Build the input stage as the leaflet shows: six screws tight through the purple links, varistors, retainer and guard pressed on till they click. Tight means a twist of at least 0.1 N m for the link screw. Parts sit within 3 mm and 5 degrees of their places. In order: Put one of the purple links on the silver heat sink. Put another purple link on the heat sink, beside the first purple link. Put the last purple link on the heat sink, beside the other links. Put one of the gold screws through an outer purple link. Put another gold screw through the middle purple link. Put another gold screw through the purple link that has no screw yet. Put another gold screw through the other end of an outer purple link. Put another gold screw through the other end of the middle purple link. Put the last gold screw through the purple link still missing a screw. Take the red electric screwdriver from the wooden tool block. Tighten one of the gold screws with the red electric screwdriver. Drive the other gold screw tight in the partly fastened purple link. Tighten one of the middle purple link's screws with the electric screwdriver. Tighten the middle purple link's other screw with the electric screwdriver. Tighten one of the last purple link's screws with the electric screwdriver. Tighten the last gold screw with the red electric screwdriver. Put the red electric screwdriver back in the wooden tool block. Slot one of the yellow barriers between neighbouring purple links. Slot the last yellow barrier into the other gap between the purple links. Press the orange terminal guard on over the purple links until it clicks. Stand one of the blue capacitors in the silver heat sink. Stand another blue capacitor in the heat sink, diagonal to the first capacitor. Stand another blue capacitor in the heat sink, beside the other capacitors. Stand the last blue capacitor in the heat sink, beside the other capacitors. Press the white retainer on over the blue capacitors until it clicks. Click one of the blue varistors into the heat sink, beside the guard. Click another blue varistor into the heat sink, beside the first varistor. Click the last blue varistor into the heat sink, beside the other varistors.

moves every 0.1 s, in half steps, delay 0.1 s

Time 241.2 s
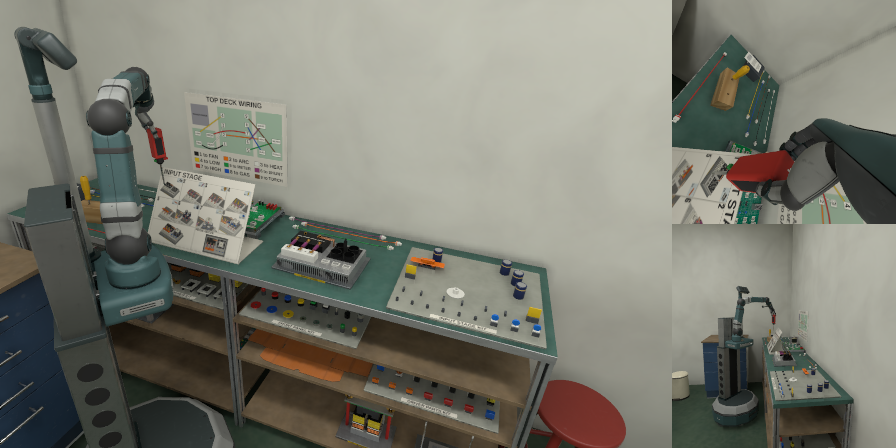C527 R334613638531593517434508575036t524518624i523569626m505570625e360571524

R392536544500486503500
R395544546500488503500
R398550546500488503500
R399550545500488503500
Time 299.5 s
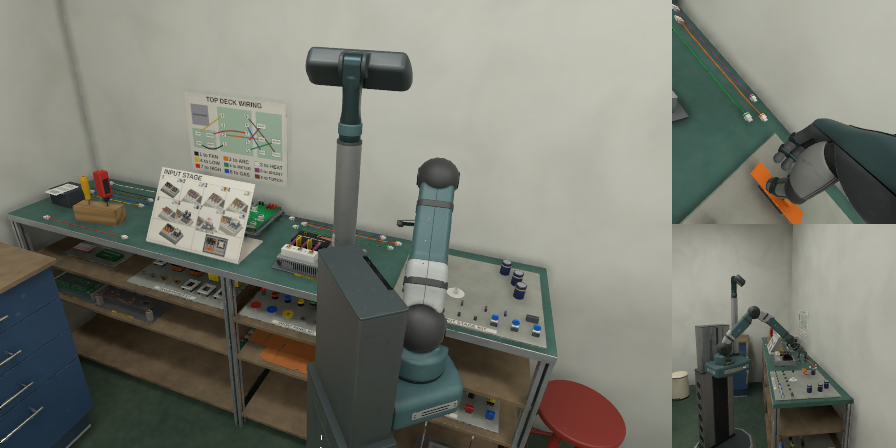C527 R588696588499600502525498597020t515529624i524565625m507564625e569592490

R544524494499516506500
hold
R504500499
hold
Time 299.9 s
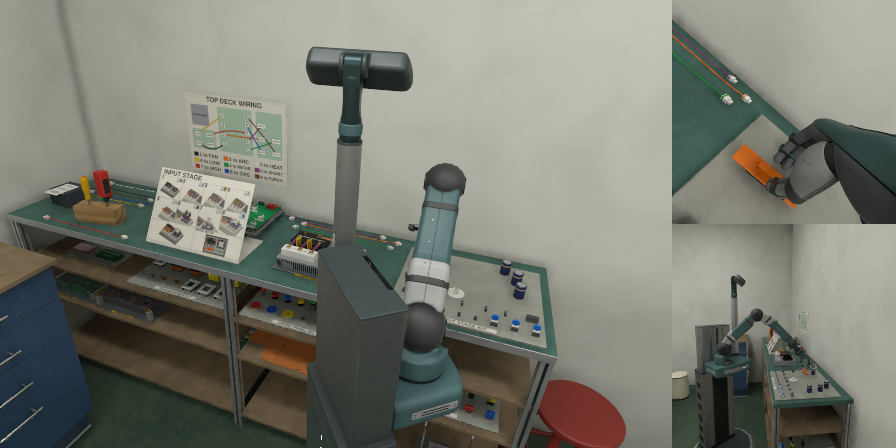C527 R595700587495600502535500594020t515529624i524565625m507564625e572594491

hold
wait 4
R500504502
R501508504
R501512506
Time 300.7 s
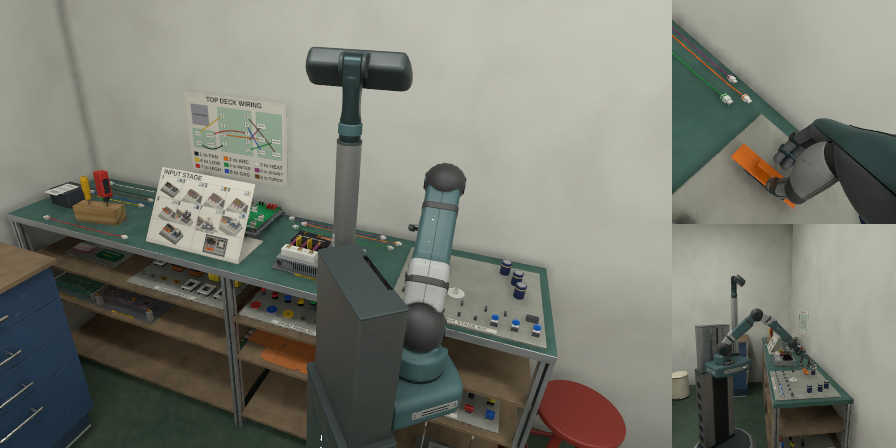C527 R595701588495600502534500594020t515529624i524565625m507564625e572594492

R501514506
R501520504
R498522502
R498514500
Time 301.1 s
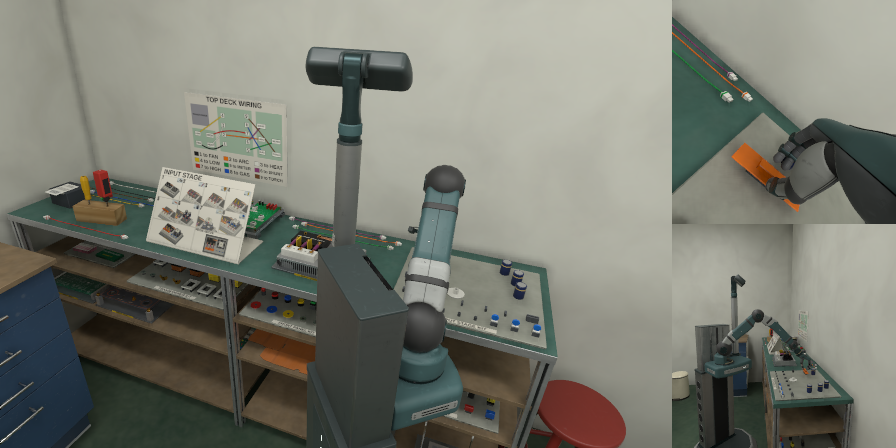C527 R596704589495600502534500594020t515529624i524565625m507564625e573596494

hold
hold
hold
Rt500505500i500495500m500495500
R502500500
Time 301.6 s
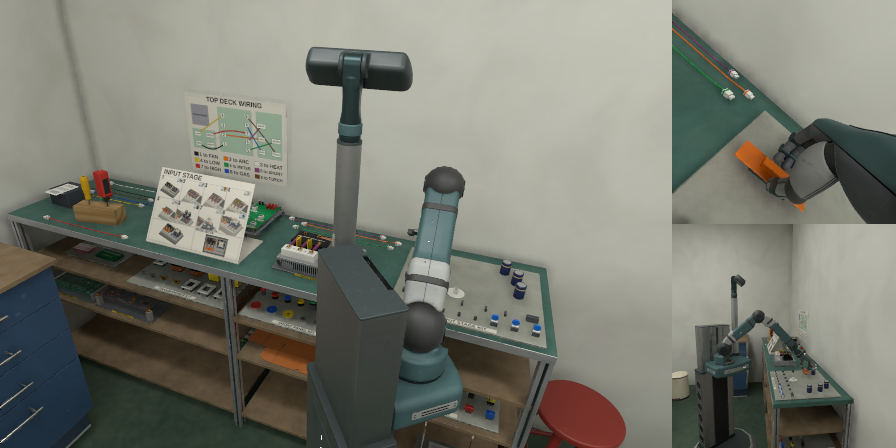C527 R595705589495600502534500594019t515530624i524564625m507564625e573597494

R502502502t500505500i500495500m500495500
Rt500505500i500495500m500495500
Rt500505500i500495500m500495500
Rt500500499i500495500m500495500
